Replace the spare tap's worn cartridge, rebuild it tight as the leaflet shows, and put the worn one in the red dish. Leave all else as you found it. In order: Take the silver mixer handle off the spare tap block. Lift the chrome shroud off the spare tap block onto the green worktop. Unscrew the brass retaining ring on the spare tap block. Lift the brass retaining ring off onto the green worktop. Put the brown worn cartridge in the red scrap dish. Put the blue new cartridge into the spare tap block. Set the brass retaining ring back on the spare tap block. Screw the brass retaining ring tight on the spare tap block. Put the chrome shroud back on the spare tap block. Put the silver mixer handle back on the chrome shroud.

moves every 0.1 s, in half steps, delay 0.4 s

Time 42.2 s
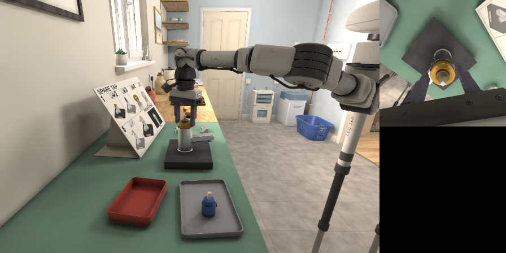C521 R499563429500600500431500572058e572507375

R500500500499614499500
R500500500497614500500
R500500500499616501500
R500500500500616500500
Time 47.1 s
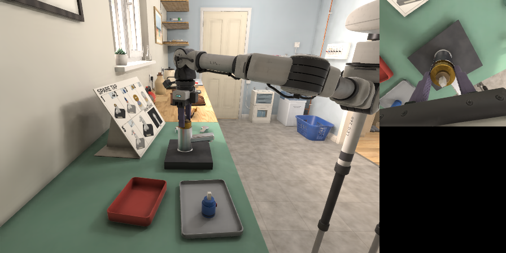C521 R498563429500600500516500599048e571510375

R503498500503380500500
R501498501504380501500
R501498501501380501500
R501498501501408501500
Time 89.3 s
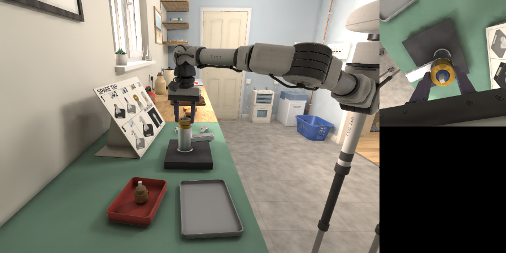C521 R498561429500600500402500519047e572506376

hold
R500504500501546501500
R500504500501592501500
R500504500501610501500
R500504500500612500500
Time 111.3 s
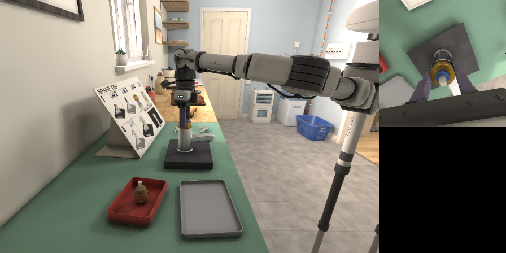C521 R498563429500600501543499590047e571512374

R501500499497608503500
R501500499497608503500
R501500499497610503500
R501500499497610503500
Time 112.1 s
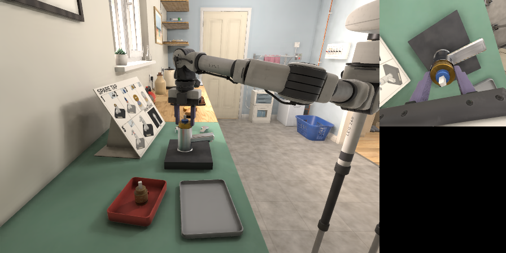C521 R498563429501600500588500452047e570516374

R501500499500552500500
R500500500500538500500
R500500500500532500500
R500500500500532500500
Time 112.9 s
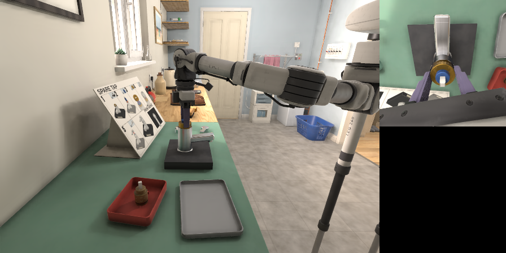C521 R498563429500600500514500401047e569518374

R500500500500498500500
hold
hold
hold
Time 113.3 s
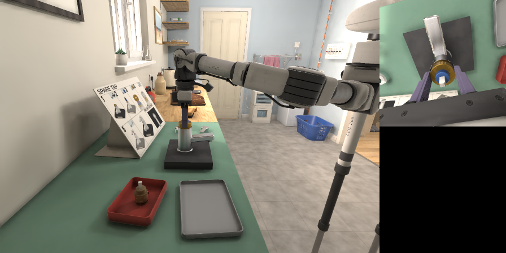C521 R498563429500600500497500400047e569518374

hold
R500500500500496500518
hold
hold
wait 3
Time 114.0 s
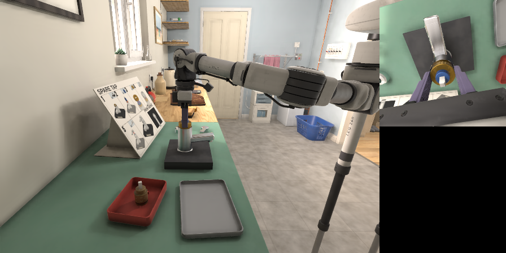C521 R498563429500600500500500400047e569518374

hold
hold
R500496500
R500480500
R500462500500498500512
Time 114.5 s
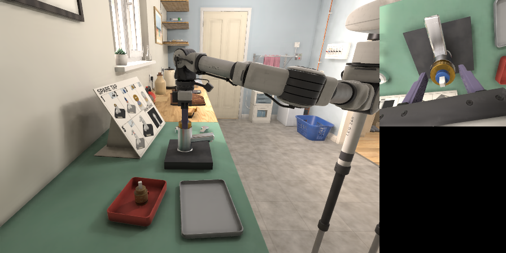C521 R498563429500600500501500400065e569518374

R500452503501488499500
R500450511501474496500
R499460537501450493500
R496472567502432491500
R492486588504426490500
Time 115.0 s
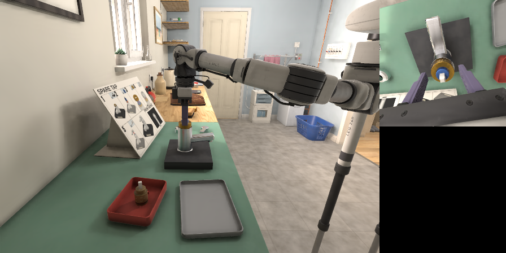C521 R498558429500600500503500400065e569515375

R491496598505428491500
R490502602507428493500
R489504604508426494500
R489510604508420494500
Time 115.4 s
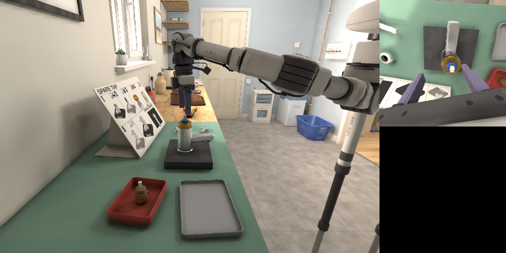C521 R498550439505600503542500409077e565511387

R487518602510414495500
R486526598513408498500
R484534594514404499500
R485544584516400501500
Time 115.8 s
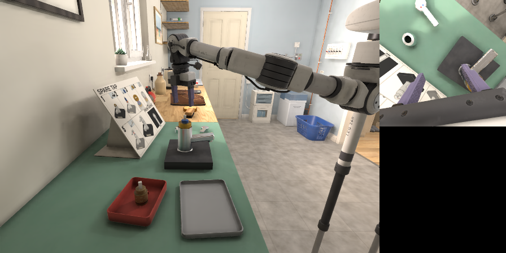C521 R496550462507599511583500445077e561511402

R485552573516398504500
R485560557514398508500
R488568543512400508500
R490572529510406509500
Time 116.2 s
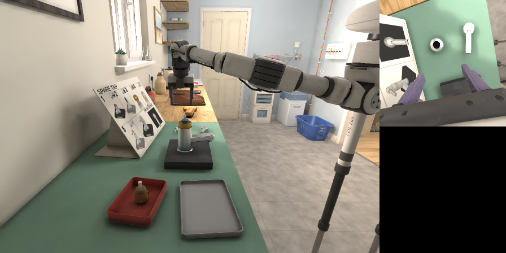C521 R493557483498598521599499511077e559514409

R491570516507416510500
R495556506505434510500
R496540502505454507500
R499522499502476504500
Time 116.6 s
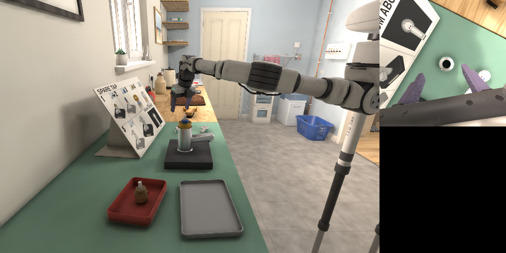C521 R490570494477595520565499576077e558516410

hold
hold
hold
R506516500500502500492
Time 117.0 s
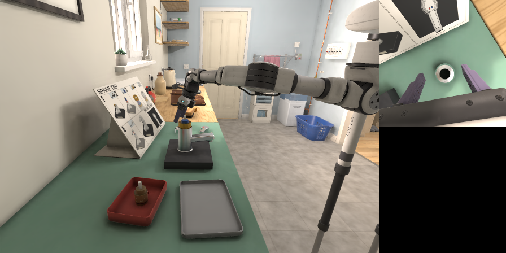C521 R489582495464593510525500597077e558517413

R508534500500504500500
R506546500
R503548500
R501540501
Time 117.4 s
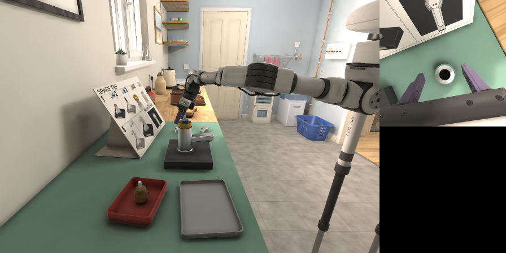C521 R489583496464593510525500597077e558518413

R500526500
R499512499
hold
hold
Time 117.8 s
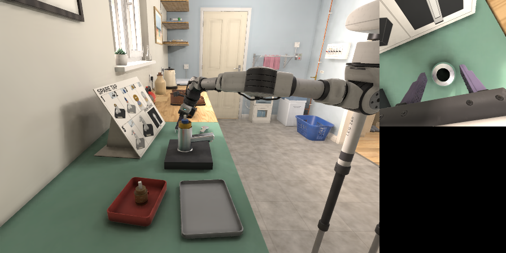C521 R490592495464593510527500596069e557522412

R500500500500500500460
R500500500500500500460
R500500500500500500460
hold
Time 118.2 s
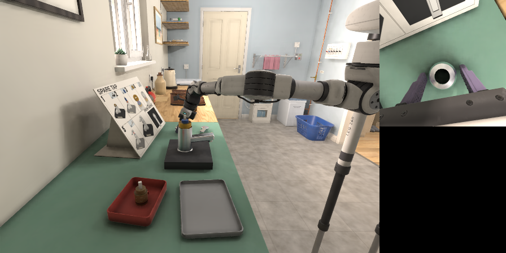C521 R490594495464593510527500596069e557523413

hold
R500500500500500500460
R500500500500500500490
R500500500500500500490
R500500500500500500490
hold
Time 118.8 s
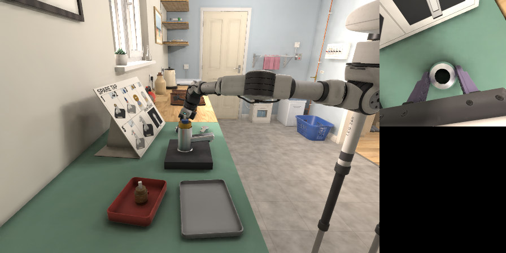C521 R490594495464593510527500596053e557523413

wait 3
R500480500
R500458500
R501434496
R502418491
R502408483
R504406472
R505412456
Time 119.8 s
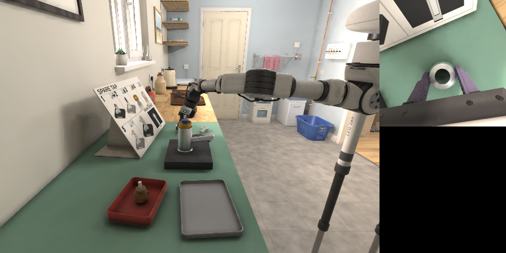C521 R490588495464593510527500596053e558519412

R506420443
R508432429
R509442419
R510456409
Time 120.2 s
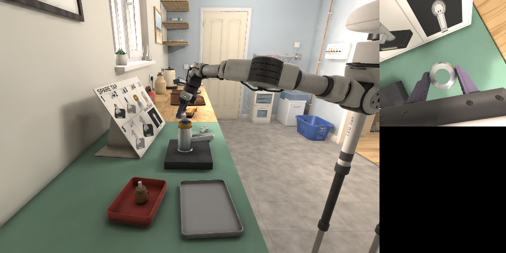C521 R491568491464593510527500596053e560509406

R510466406
R510478403
R511486402
R511492399499500499500
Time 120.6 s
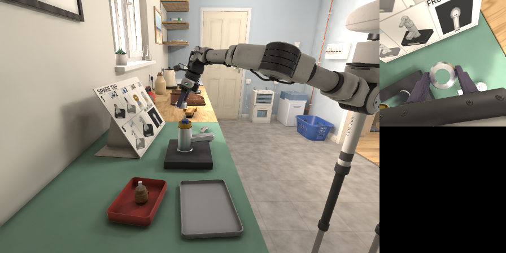C521 R493553472464593510527500596053e566502391

R511496399
R510500406
R509502416
R507500436
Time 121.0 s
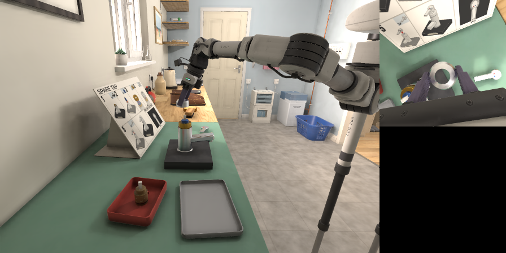C521 R495549450464593510527500596053e574500375

R505500456
R503500476
hold
hold
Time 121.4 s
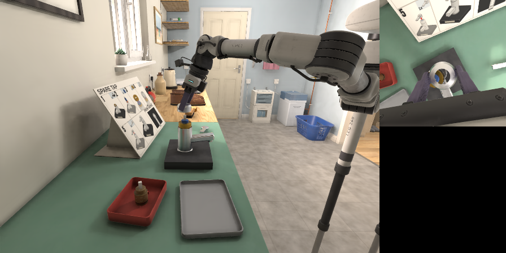C521 R497549433464593510527500596053e583501363

hold
R499502501
R499506501
R499510501
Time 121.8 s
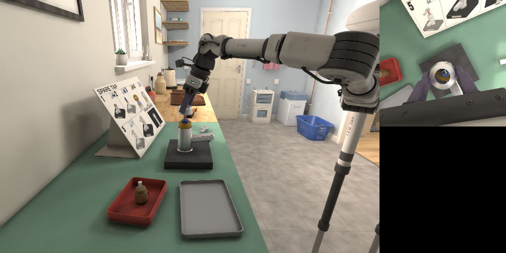C521 R498549430465593510527500596053e584501361

R500510500
R500510500
R500512500
R500512500
R500512500
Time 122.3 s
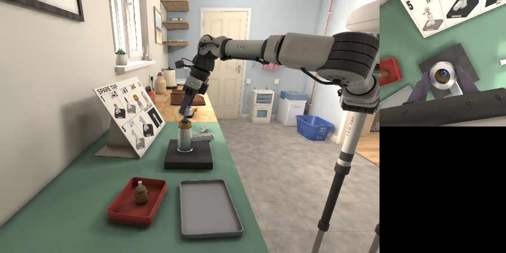C521 R497551430465593510527500596053e584502361

R501510499
R500510500
R500512500
R500512500
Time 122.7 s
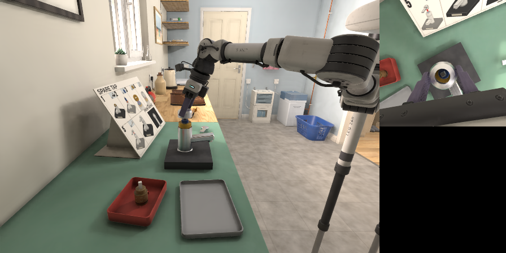C521 R497553430465593510527500596053e584503361

R500512500
R500510500
R500510500
R500512500
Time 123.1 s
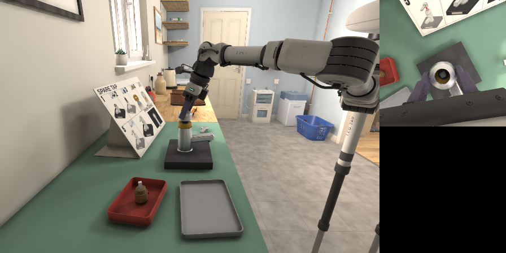C521 R497556430465593510527500596053e583504360

R500512500
R500512500
R500512500
R500510500
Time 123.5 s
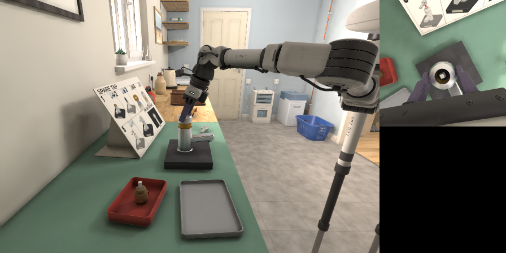C521 R497559430465593510527500596053e583505360

R500510500
R500512500
R500512500
R500512500
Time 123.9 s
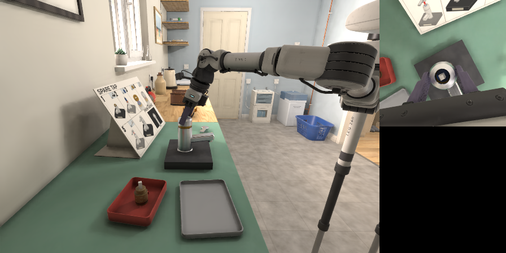C521 R497561430465593510527500596053e583506360

R500518500
R500522500
R500524500
hold
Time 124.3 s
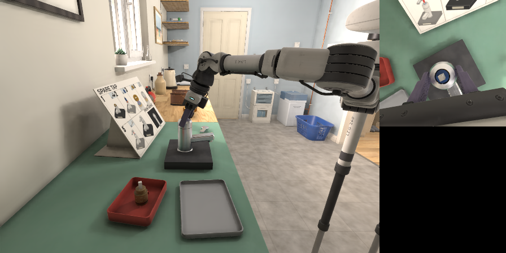C521 R497562430464593510527500596053e583507360

R500522500
hold
hold
R500518500
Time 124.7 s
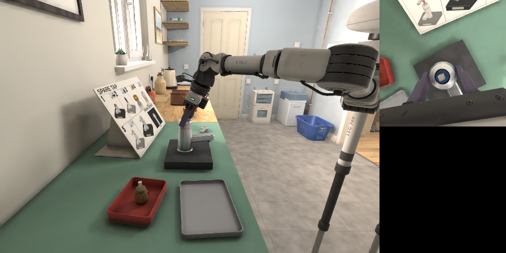C521 R497563430463592510527500596053e583507359

R500514500
R501508501
hold
R501512501
R501516501
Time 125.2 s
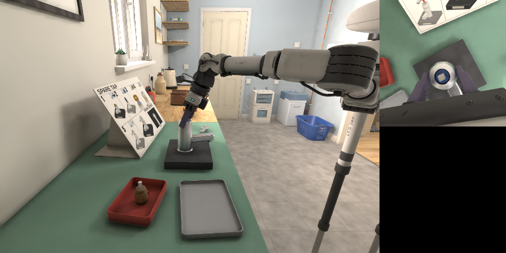C521 R497563430464593510527500596053e583507359

R501520501
R501524501
R501528501
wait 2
R501512501
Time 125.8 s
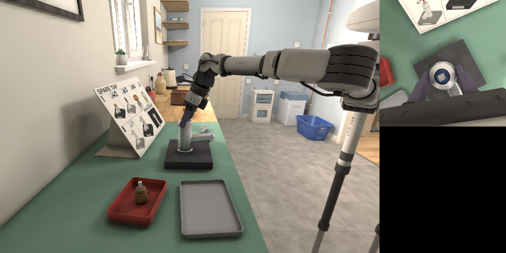C521 R497563430463592510527500596053e583507359

R501502501500500494518
R501500501
hold
hold
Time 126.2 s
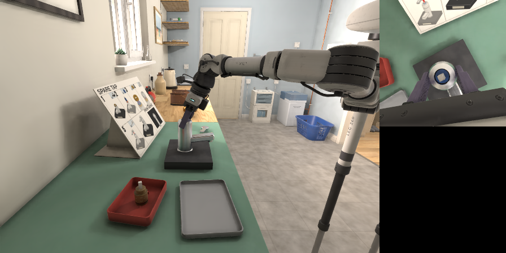C521 R497563430463592510527500596053e583507359

hold
hold
hold
hold
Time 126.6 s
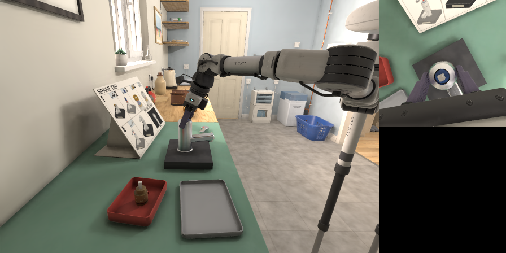C521 R498563430465593510527500596071e583507360

R500496500
R500480500
R500460500500500500495
R499452501500504500500
R502456507500508500500
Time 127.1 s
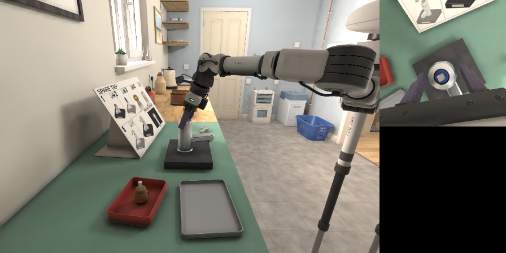C521 R498563430465593510527500596071e583507360

R508466527500518500500
R516478550500528500500
R524490574500532500500
R531498591500534500500
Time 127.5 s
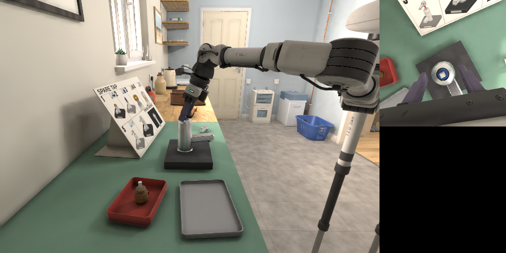C521 R498553431465593512531500595066e583503361

R533500601500534500500
R536502603500536500500
R537508605500538500500
R536514603500540500500
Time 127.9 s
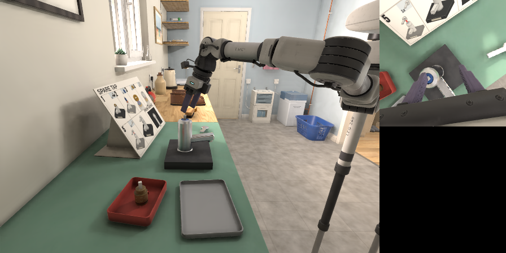C521 R503551445469593519550500586066e580503365

R535520600500542500500
R537524599500546500500
R535534598500550500500
R532546592500554500500
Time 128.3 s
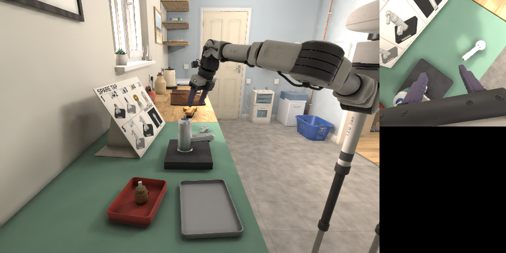C521 R511552467475593526573500569066e572505374

R530560582500558500500
R528572570500562500500
R523580551500560500500
R516580533500556500500
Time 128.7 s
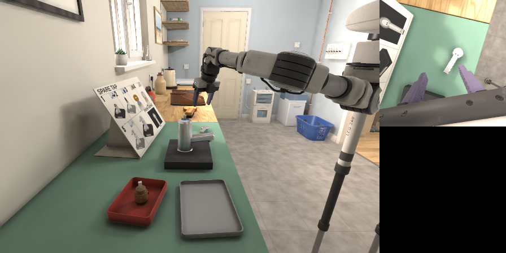C521 R518560488486593533593500537066e565512386

R509568517500542500500
R506548505500528500500
R503524500500514500500
hold
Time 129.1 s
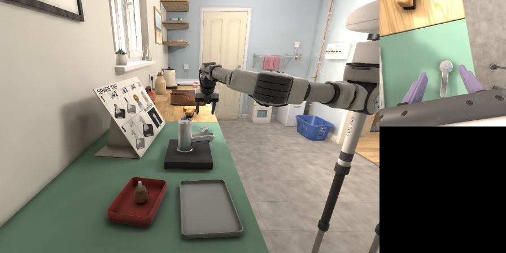C521 R524576500503593536600500493066e560525396

hold
hold
R499516501
R499534501500500500491
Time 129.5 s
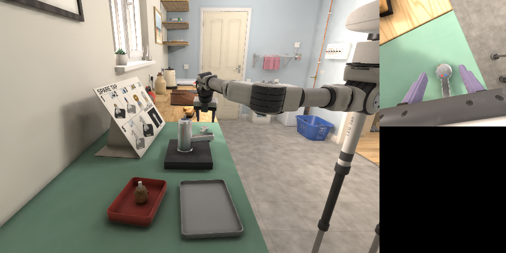C521 R524583501507593535598500480066e559530398

R499542501
R499540501
R500534500
R500524500
R500512500
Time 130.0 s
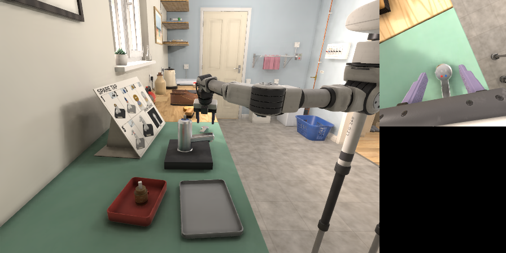C521 R524587501507593535598500480066e559532398

hold
hold
R500500500500500500460
R500500500500500500460
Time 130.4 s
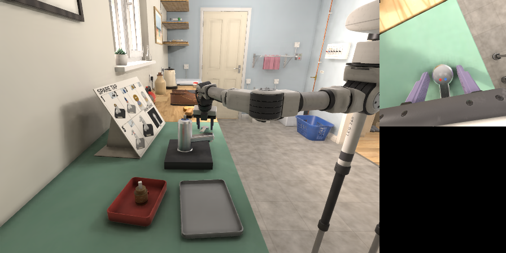C521 R524594501507593535598500480057e559535398

R500500500500500500460
hold
R500500500500500500460
R500500500500500500490
R500500500500500500490
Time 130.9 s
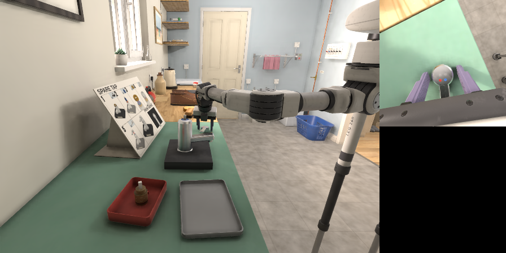C521 R524594501507593535598500480047e559535398

R500500500500500500490
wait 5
R500478500
R500454500500494500500
R496428496500474500500
R493412490500454500500e506446481
R488404478500440500500e512438473
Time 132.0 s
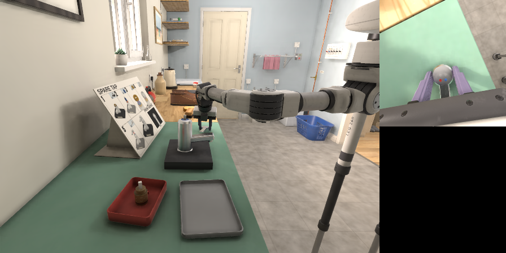C521 R524594501507593535598500480041e559535398

R483404465500432500500
R476410446500428500500
R473420432500428500500
R468434419501430499500
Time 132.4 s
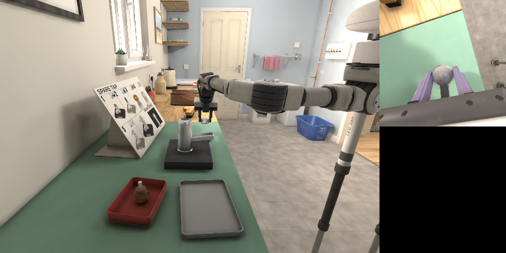C521 R522575499496593536599500511041e560523394

R466446409501432499500
R466460404500438500500
R465468400500442500500
R464478397499446499500e527490459
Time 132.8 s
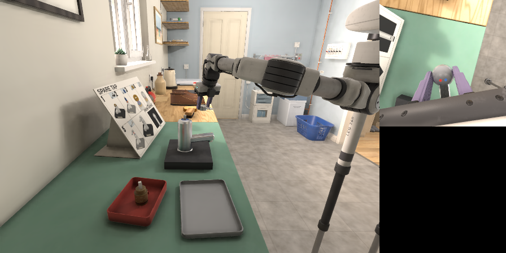C521 R517559487480593530584500555041e566509385

R464486394499448499500e519512458
R464492394500452500500
R464496397499454501500
R469498401499454501500
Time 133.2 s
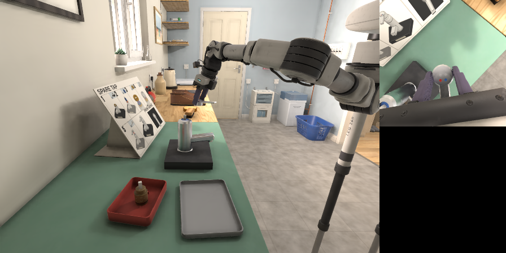C521 R510551466469593518550499587041e573502375

R472500409500458500500
R477500430500468500500
R484498453500478500500
R493498475499488499500
